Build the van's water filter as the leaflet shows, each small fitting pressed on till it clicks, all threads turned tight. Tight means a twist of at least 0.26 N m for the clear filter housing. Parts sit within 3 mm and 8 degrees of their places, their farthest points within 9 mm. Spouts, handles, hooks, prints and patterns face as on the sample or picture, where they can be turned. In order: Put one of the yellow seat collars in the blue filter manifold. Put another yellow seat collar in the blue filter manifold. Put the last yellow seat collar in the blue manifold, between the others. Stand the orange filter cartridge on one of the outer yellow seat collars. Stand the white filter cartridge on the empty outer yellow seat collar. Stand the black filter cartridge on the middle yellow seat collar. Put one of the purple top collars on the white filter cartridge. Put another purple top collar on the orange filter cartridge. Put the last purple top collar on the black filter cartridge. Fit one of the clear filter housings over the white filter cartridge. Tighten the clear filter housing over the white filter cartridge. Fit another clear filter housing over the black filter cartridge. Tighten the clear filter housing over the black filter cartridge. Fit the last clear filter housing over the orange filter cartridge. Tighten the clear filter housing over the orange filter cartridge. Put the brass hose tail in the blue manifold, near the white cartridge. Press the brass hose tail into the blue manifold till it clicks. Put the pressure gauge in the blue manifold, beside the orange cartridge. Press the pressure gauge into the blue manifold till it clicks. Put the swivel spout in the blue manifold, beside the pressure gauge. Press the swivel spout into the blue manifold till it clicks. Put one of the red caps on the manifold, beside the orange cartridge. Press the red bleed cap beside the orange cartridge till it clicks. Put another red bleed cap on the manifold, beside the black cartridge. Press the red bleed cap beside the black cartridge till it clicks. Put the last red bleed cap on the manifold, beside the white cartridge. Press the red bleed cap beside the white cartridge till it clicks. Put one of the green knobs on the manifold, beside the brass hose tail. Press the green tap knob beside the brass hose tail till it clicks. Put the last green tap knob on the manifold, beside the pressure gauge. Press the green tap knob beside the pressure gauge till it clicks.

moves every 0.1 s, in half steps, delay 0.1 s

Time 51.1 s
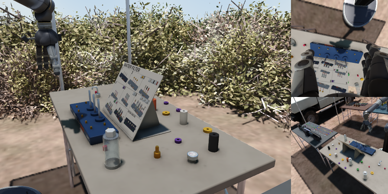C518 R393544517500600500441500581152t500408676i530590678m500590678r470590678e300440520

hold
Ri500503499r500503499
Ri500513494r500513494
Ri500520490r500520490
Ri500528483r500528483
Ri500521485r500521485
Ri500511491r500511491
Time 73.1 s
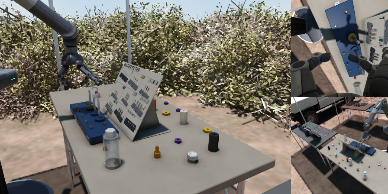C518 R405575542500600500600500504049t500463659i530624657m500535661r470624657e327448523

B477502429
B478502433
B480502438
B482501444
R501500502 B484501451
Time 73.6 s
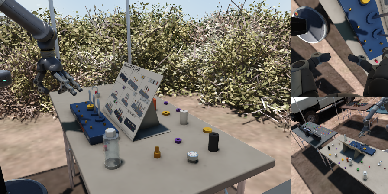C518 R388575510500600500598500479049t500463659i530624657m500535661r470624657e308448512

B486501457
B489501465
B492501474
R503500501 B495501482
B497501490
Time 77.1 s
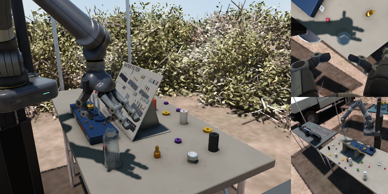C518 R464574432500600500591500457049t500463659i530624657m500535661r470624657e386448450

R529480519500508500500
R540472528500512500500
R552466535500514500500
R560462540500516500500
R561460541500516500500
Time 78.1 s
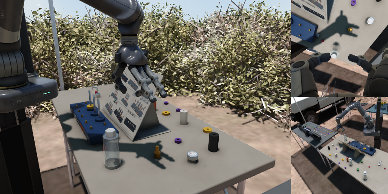C518 R493555451499600500575500434049t500463659i530624657m500535661r470624657e401452457

R563460540501516497500
R561460541499516498500e543522510
R561460541500516500500
R561460541500516500500
R562462543500516500500
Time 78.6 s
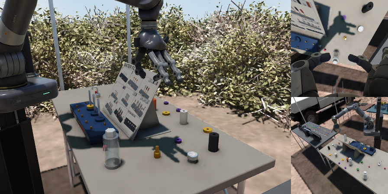C518 R511543463499600500563500423049t500463659i530624657m500535661r470624657e413458461

R562464543499518498500
R563472540499518498500
R560482540500516500500
R555498536500514500500
R547510531499512498500
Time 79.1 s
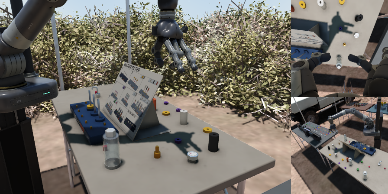C518 R527537474499600500550500413049t500463659i530624657m500535661r470624657e429469469

R532512522499508498500
R519510514502504499500
R509506503502502499500
R503504501
hold
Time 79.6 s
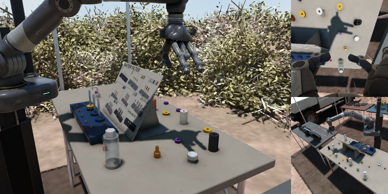C518 R532540477500600500546500411049t500463659i530624657m500535661r470624657e434475472

hold
hold
hold
B503500503
B512500510
R502500499 B524500522
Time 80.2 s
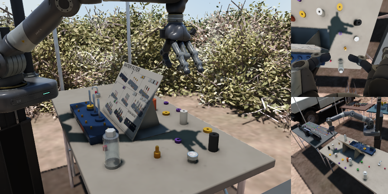C518 R533539478500600500547500412049t500463659i530624657m500535661r470624657e436475472

B536501534
R504504502 B546502544
B554503550
B559503554
B562503555
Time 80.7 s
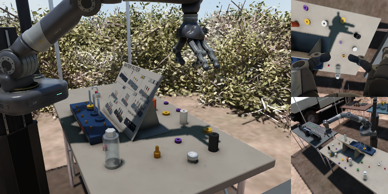C518 R555539496500600500560500420049t500463659i530624657m500535661r470624657e462475475

B562503555
B559503553
B554503548
B546502540
B535502531
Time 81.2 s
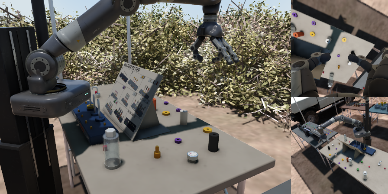C518 R580540523500600500575500433049t500463659i530624657m500535661r470624657e491475484

B524501521
R496496499 B512501509
hold
hold
hold
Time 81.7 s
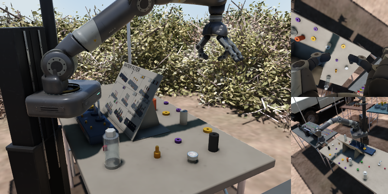C518 R585540530500600500578500437049t500463659i530624657m500535661r470624657e497475486

hold
hold
hold
hold
hold
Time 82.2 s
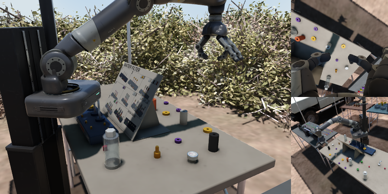C518 R585540530500600500578500437049t500463659i530624657m500535661r470624657e497475486

R492494503500502500500
R483488509500506500500
R469484520500510500500
R456482528500514500500
R443482534500518500500
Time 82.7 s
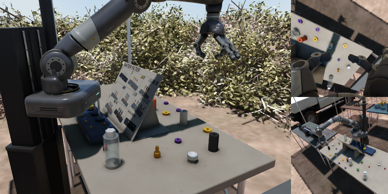C518 R580537533500600500574500433049t500463659i530624657m500535661r470624657e493469486

R434486540500520500500
R432492540500522500500
R432498542500522500500
R432504542500522500500
R434510540500520502500
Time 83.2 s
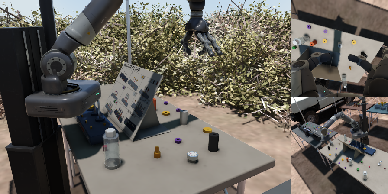C518 R562535544501600500559500419049t500463659i530624657m500535661r470624657e481458487

R441516535500518502500
R453518531500516500500e482486501
R465516522500510500500
R480512512500506500500
R491506506
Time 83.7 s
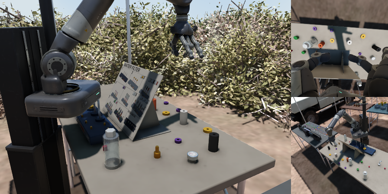C518 R549539552500600500546500411049t500463659i530624657m500535661r470624657e476454488

hold
hold
R506494489
R512490478500502500500
R524490461500504500500
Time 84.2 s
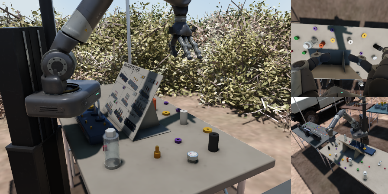C518 R549539551500600500546500411049t500463659i530624657m500535661r470624657e476454487

R533494447
R541510434500504502500
R544528427500506500500
R546550429500504500500
R543564432500504500500
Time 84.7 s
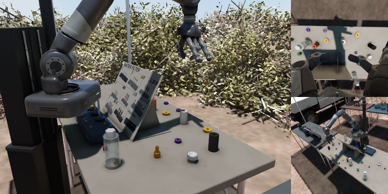C518 R559542535500600500542500409049t500463659i530624657m500535661r470624657e479456481

R541572432500506500500
R541574432
R541572434500504498500
R541572434500506498500e534530472
R538576439e536534471
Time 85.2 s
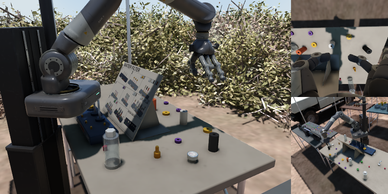C518 R571562516500600500538500408049t500463659i530624657m500535661r470624657e488463474

R533580445500504500500e534536476
R525586459
R516590475500502498500
R508586488
R501576496
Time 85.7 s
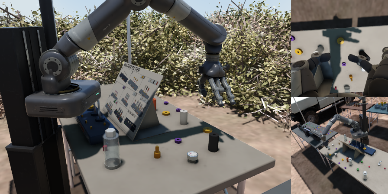C518 R578586505499600500535500406049t500463659i530624657m500535661r470624657e498474470

R500556500
R500536500
R498516500
hold
hold
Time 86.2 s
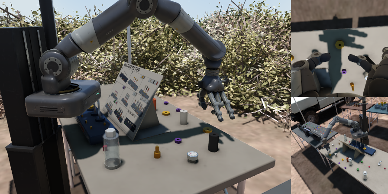C518 R578597505500600500535500406049t500463659i530624657m500535661r470624657e501478471

hold
R502518498
R502540498
R502566500
R500580500e526544497
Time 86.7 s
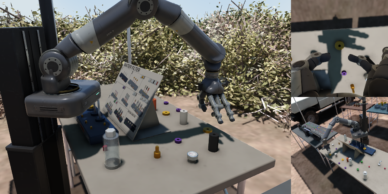C518 R579603504500600500535500406049t500463659i530624657m500535661r470624657e504482471

R500570500
R500550498
R500524500
R498508500
hold
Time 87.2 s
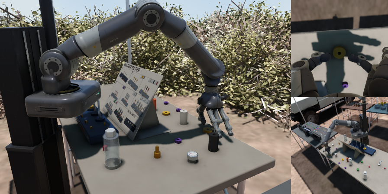C518 R579617505500600500535500406049t500463659i530624657m500535661r470624657e507489471

hold
R500498500
hold
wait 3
R500510498
R500522498
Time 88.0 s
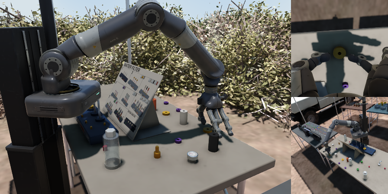C518 R579617504500600500535500406049t500463659i530624657m500535661r470624657e507489471

R500526500
R500524500
R500518500
R500512500
R500508500
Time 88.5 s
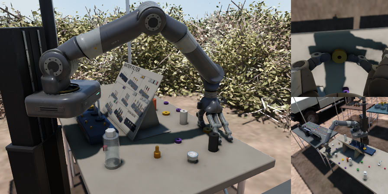C518 R579623504500600500535500406049t500463659i530624657m500535661r470624657e509492472

hold
hold
Rt500508500m500491500
Rt500502500m500497499
Rt500504498i500496504m500493497r500495504
Rt500508497i500493506m500488496r500493506
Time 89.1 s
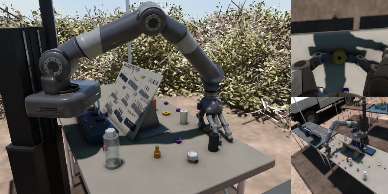C518 R579624505500600500535500406040t500466658i530624657m500530659r470623658e509492472

R500496498t500509497i500493506m500488496r500492506
R500484498i500492506r500492506
R498464500i500492506m500490497r500492506
R500440500t500507498i500492506r500492505
R500418500i500492505r500492505
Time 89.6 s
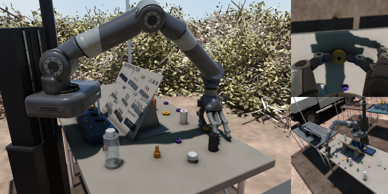C518 R579616504500600500535500406035t500469657i530612667m500527659r470612667e507488472

R498404500i500492505r500492505e472450489
R500398500i500492505r500492505
R498398498i500492505r500492505
R492400499500498502500i500492504r500491504
R481406497500494502500
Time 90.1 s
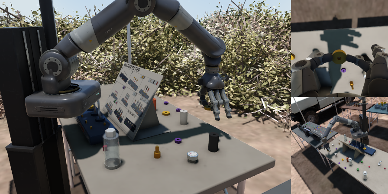C518 R578589504500600500536500407035t500469657i530600674m500527659r470599674e497473470

R468416493500492502500
R456424490500490500500i500497501m500489496r500498501
R445428489500486500500
R439430488500484502500e440446482
R437434487498484502500e438450482
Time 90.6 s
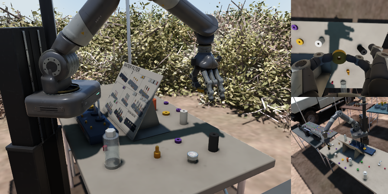C518 R565567502501600500546500411035t500469657i530595676m500527659r470594676e482457466

R437434487498484502500
R437434487500484502500
R437434487500484502500
R437434487500484502500
R437432489500484502500
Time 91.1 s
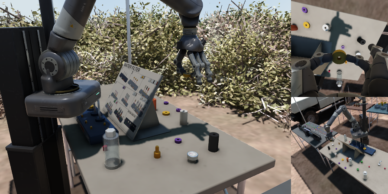C518 R547549498501600500559500419035t500469657i530595676m500527659r470594676e461444465

R435440487498484502500
R435454487498484502500
R437474487500484502500
R443492488500486502500
R456504490500490502500
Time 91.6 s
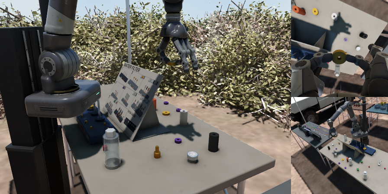C518 R530538495501600500571499429035t500469657i530595676m500527659r470594676e439437469

R470510493500492502500
R483510495
hold
hold
hold
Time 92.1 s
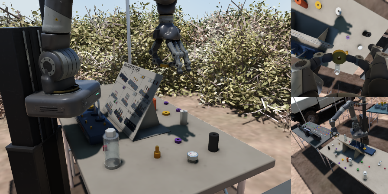C518 R525540494500600500573500432035t500469657i530595676m500527659r470594676e435436471

B499500500
B494500502
B484500506
B472500513
B461499523
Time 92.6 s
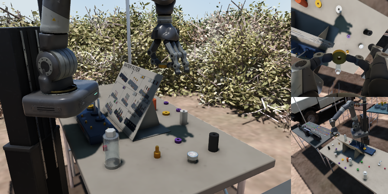C518 R520540493500600500572500431035t500469657i530595676m500527659r470594676e429436472

R495498505 B452498528
B445497529
B440497528
B437496527
R498498498500498500500 B435496526
